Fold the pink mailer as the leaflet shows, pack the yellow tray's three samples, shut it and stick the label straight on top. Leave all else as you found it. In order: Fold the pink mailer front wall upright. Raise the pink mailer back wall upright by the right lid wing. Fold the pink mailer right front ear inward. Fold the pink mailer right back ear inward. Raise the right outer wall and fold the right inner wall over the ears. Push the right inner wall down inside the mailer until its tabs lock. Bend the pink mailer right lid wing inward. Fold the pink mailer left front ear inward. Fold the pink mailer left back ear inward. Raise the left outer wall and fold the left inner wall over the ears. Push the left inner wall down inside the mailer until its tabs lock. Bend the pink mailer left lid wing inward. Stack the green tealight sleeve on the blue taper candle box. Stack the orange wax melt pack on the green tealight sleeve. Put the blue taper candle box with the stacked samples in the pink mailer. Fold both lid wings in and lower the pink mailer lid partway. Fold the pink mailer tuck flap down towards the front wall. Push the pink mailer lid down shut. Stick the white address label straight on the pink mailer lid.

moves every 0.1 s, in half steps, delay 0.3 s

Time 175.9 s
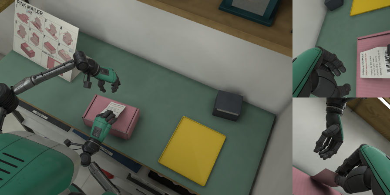C558 R458770398536550579520413545000t515540624i520550625m504553626r488548621l472548610e493782287 L458764427491600499401491485025t515473625i521433625m504434626r488432621l472431609e363725392

R492510499500504500500
R495518493
R495522491e504500496
R497522492
R499520494
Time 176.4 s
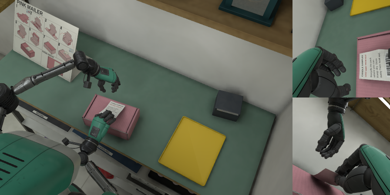C558 R457772399539550577522413545000t515540624i520550625m504552626r488548621l472548610e490783288 L458764427491600499401491485025t515473625i521433625m504434626r488432621l472431609e363725392

R498520496
R498520498
R498512498
R500504498
hold
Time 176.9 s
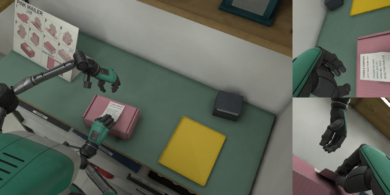C558 R456778397539550577522413545000t515540624i520550625m504552626r488548621l472548610e491783287 L458764427491600499401491485025t515473625i521433625m504434626r488432621l472431609e363725392

hold
L514526469500490496500
L527552443503480492500
L527560439503480492500
L521548456501486492500
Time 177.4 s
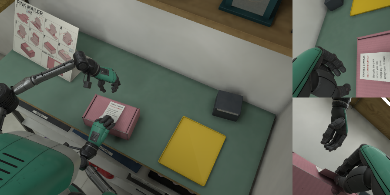C558 R456779397539550577522413545000t515540624i521550625m504552626r488548622l472548610e491783286 L459764427492600499402492485025t515473625i521433625m504434626r488432621l472431609e363725392

Rt504512496i500497499r500498499 L511540475
L503534490500498498500
L498532498
L498528498
L498518500
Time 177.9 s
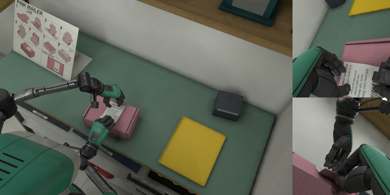C558 R456779397539550577522413545000t515540624i521550626m504552625r488548621l472548610e491783286 L464778415497600499404497472025t515473625i521433625m504434626r488432621l472431609e360733389

L498516500m500499500
Li501499500
Lm500498501
L498512500i501498501
L498496500
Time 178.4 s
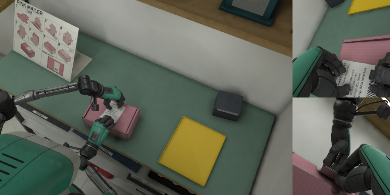C558 R456779397539550577522413545000t516540624i521551626m504552625r488548621l472548610e491783287 L464780415498600500404498472024t515473624i521434625m504434625r488432621l472431609e360734389

Rt502512496i499495498m500498499 L498478502
R500494502 L497460510500504502500m501498500
R502490502 L492452521500508504500i499501500m500500499
R502482502 L486454535500510504500
R502478502 L483458546499512506500m500501500e511472509
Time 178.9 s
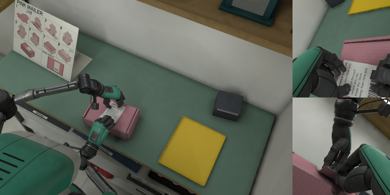C558 R456778397539550577522413545000t515540624i520551626m504552625r488547621l472548610e491783287 L463776416497600499404497473026t515473625i522432626m504432626r488432621l472431609e360732389

R501478506 L482458550497514506500
R503478508 L482462548497514506500
R505478509 L489476529500510504500
R503478508 L497490510
R503478508 L500498500
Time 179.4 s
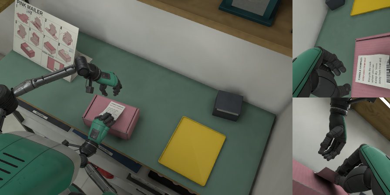C558 R456773398539550577522413545000t515540624i520551626m504552625r488547621l472548610e490783288 L459765427492600498402492484025t515473625i521433626m504433625r488432621l472431609e363726392

R503476508
R503474506
R502474504
R502472502
R502474502500498500500e505494509
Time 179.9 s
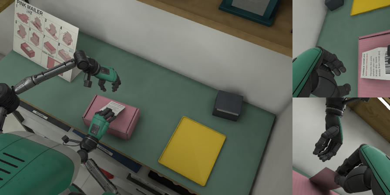C558 R457767401539550577522413545000t515540624i520551626m504552625r488546621l472548610e490783290 L459764428491600499401491486025t515473625i521433626m504433625r488432621l472431609e364725392

R504484498500494500500e516494502
R505494493500492500500
R507504489500490500500
R507510489500490500500
R505518493
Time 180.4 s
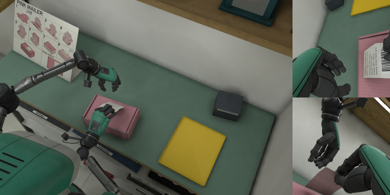C558 R458762401537550578521413545000t515540624i520551626m504552626r488546621l472548610e491782291 L459764428491600499401491486025t515473625i521433626m504433625r488432621l472431609e364725392

R502524496t501511496i500496498
R500528500500498500500
R500528500
R500518500
hold
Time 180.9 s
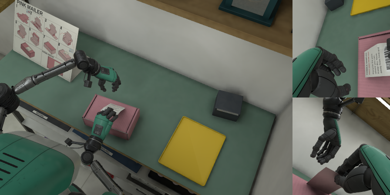C558 R459767399532550580518413547000t515540624i520550626m504552626r488546621l472548610e496782287 L459764428491600499401491486025t515473625i521433626m504433625r488432621l472431609e364725392

hold
hold
R498510496
R497520492
R495526491
R495524493
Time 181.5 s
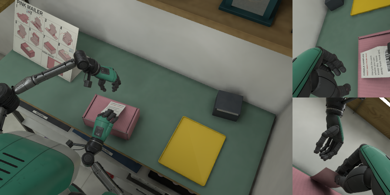C558 R459770399532550580518413547000t515540624i520550626m504552626r488546621l472548610e496782286 L459764428491600499401491486025t515473625i521433626m504433625r488432621l472431609e364725392

R496520496
R498518496
R500518498
R500516498
R500510498
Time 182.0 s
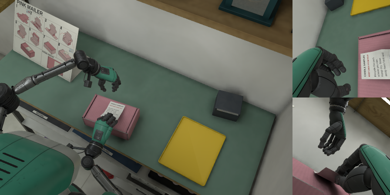C558 R458775397532550580518413547000t515540624i520550626m504552626r488546621l472548610e496782284 L459764428491600499401491486025t515473625i521433626m504433625r488432621l472431609e364725392

hold
hold
R500500500
L502504496500498500500
L516524470500490496500
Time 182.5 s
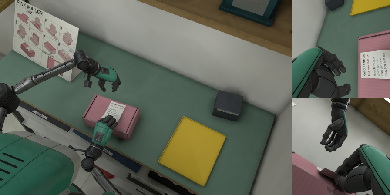C558 R458779397532550580518413547000t515540624i520550626m504552626r488547621l472548610e496782283 L459764428491600499401491486025t515473625i521433626m504433625r488432621l472431609e364725392

L529546443501482492500
L531554437501482492500
L526548451503486492500
L513542471502492496500
L505534489500496498500
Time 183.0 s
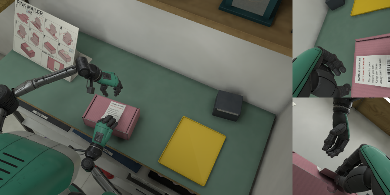C558 R458779397532550580518413547000t515540624i520550626m504552626r488547621l472548610e496782283 L463770421495600499403495477025t515473625i521433626m504433625r488432621l472431609e362729391

L500532498
L498530498
L498520498
Rm500499499r500498499
Li501498500
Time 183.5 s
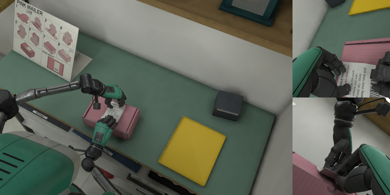C558 R458779397532550580518413547000t515540624i520551626m504552625r488547621l472548610e496782283 L466780415498600499404498472024t515473625i521434626m504433625r488432621l472431609e361734389

hold
Rt501509497i500497499m500499500
R500498502t500503499i500499500r500499500 Li501497501
R500494502t500499500i500501500m500501500r500501500l500501500
Rt500499500r500502500l500502500
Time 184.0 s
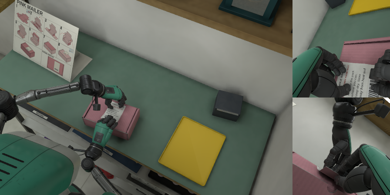C558 R458779397532550580518413547000t515540624i520551626m504552625r487547621l472548610e496782283 L466780415499600500404499472024t515473624i521434625m504433625r488432621l472431609e361734389

R500494500t500498500i500502501m500503500r500503500l500503500 Lm499499501
R500494500t500498500i500505501m500503500r500503500l500503500
R500494500t500495500i500510501m500506500r500507500l499507500 Li500497501
R500494498t501493500i500510500m500506500r500508500l499511500 Li500497501
R498494496t501494499r500509500l500508500
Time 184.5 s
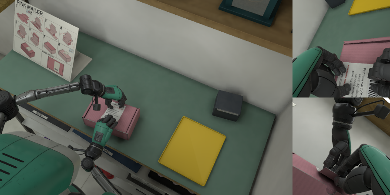C558 R458778397532550580518413547001t514537625i520550626m504554625r487550621l473551609e496782284 L466780415499600500404499472024t515473624i521434625m504433625r488432621l472431609e361734389

R497496494i501506499l500506500 Li500496501m500499501
Ri501503499l501503500
R495496491
R495496491
R495496491t500501499 Li500495501
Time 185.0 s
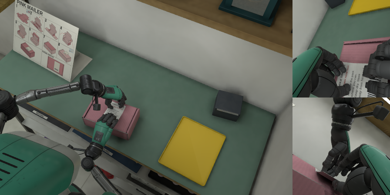C558 R458777397532550580518413547017t515528624i520560626m504560625r487560621l472561609e496782284 L466780415499600500404499472024t515473624i521434625m504434625r488432621l472431609e361734389

Rt500502499
R495496491 Lm501498502
Rt499502500
Rt499503500 Li500495501
Li500495501m500497502
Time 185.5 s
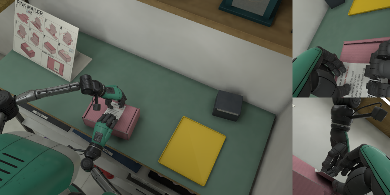C558 R458776396532550580518413546017t515528624i521561625m504561625r487561621l473563609e496782283 L466780415499600500404499472024t515473624i521434625m504434625r488432621l472431609e361734389

Li500495501
hold
Rt500502500 Lm500496501
hold
R502502504
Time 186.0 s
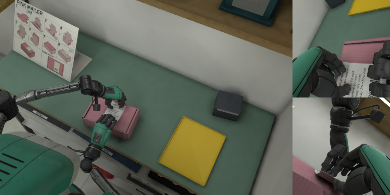C558 R457776395532550581518413546015t515531624i521561625m504561625r487561621l473563609e495782283 L466780415499600500404499472024t515473624i521433625m504434625r488432621l472431609e361734389

hold
Li500495501
hold
hold
R498496496
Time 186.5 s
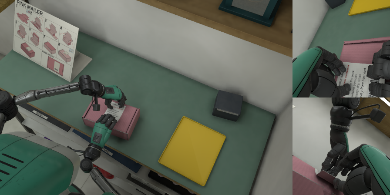C558 R457776395532550580518413547013t515533624i521561625m504561625r487561621l473563609e495782283 L465780415499600500404499472025t515473624i521433625m504433625r488432621l472431609e361734389

R496492485e504498496
R489490475494500503500 Li500496501m499496502
R484494468487500507500
R482504464481500508500
R482518466479500508500
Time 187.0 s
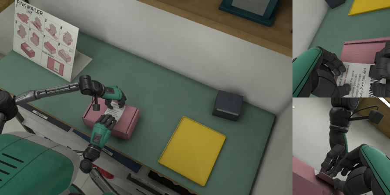C558 R456775393532550580518414547013t515533624i521561625m504561625r487561621l473563609e496782281 L465780415499600500404499472025t515473624i521433625m504433625r488432621l472431609e361734389

R490540481481500508500 Lm500496502
R496562496483500508500
R502568504485500506500
R503562506487500505500 L496516498
R505544511 L493518489
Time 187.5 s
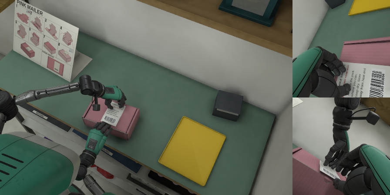C558 R452779385528563572523423559013t515533624i521561625m504561625r487561621l473563609e493783277 L465780415499600500404499472025t515473624i521433625m504433625r488432621l472431609e361734389

R507528513 L489518477
R505514511 L486518466e484498498
R505506509498500500500m500504501 L484520464i501500501
Rm500505502 L484520466i501501500m501500501
Rm500506502 L484520466t503504501i500503500
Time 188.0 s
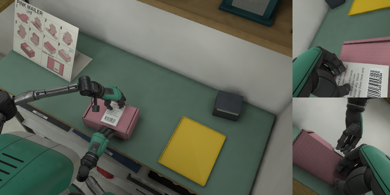C558 R452792386526570566526429565011t515533624i521561625m504558624r487561621l473563609e492784276 L465780413500600500404500472027t515473624i521430626m504431626r488432621l472431609e359734389

Rm500507503 L484522464t503505501m500501500
Rm500508503 L484522464i501506500m500502500
Rm500509503 L484522466t500501500i501506499m500502500
R503502506m500510503 L484518468t499499500i501505499
R500500500m500510504 L485508472i500505499m500501500
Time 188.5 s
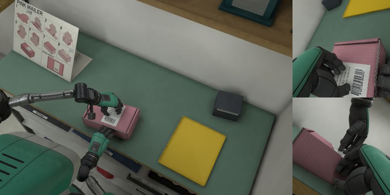C558 R452793386526570566526429565011t515533624i521561625m504556623r487561621l473563609e492784276 L462780405500600501404500472029t515473624i521429627m504431626r488432621l472431609e354733388

R503494490m500511504e508496497 L490492483i500504499
R520482482e526492487 L491474507498504504500
R541474475 L490458531500506502500i500499500
R558470470m499501500 L488458553500508500500i500497500m500500499
R566466469m500496498 L486462567500510498500
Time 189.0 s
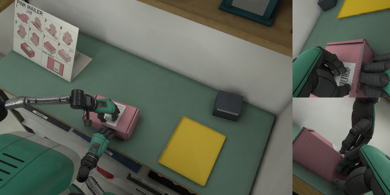C558 R453792385526571566526429566015t515533624i521561625m504565627r487561621l473563609e494783274 L458779398498600500404498472024t515473625i521436625m504433626r488432621l472431609e351733387

R572466470m500494498 L483466575500510498500
R567468474m500494498 L481466576500510498500
R542480485 L481464576500510498500
R515492494 L484468569500510498500
L491480543
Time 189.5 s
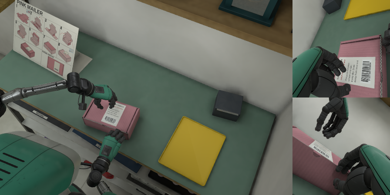C558 R467785378526571566526429566015t515533624i521561625m504564626r487561621l473563609e505779266 L455770412499600500402499479025t515474625i521433625m504433625r488432621l472431609e350729388

L496494516
hold
hold
L500500500
hold
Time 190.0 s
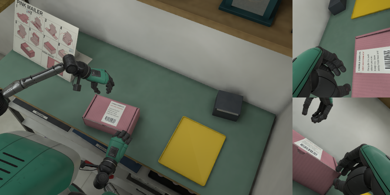C558 R472782376526571566526429566013t515533624i521561625m504561625r487561621l473563609e510776264 L452764426500600500401500485025t515473625i521433625m504433625r488432621l472431609e353727389

hold
R498498498 L500500498500502500500
hold
hold
hold
R517490494t500493500i500506500m500507500r500507501l500507500 L478492499t500505500i500494500m500494500r500494500l500494500e480490496
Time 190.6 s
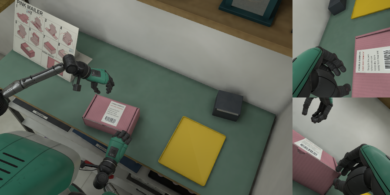C558 R472782375526571566526429566013t515533624i521561625m504561625r487561621l473563609e510776264 L452764426500600500401500486025t515473625i521433625m504433625r488432621l472431609e353727389

R532478488t500488500i500512500m500512500r500511500l500510500 L456486497t500511500i500489500m500489500r500489500l500489500
R540470482t500483500i500516500m500516500r501515500l500513500 L446482496t500516500i500485500m500485500r500486500l500486500
R540470482t500485500i500515500m500515500r501513500l500512500 L446484494t500515500i500486500m500486500r500486500l501489500
R542472483r500511500l500509500 L446484494
R540474484l500507500 L448486494
